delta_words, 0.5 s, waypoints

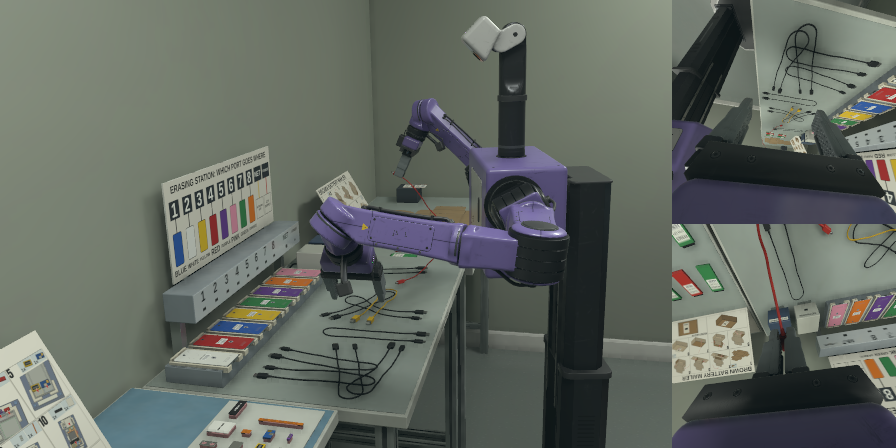R 187 367 2115, -40 91 11, -29 -1 -96, 10. L 22 450 1247, 16 82 55, -96 0 28, 84. Base. Camera 691, -1 24 97, 100 5 0

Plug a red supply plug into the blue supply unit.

R left 61 down 196 away 43 tipnear 6 tipright 21 close 10 L right 0 B500500500
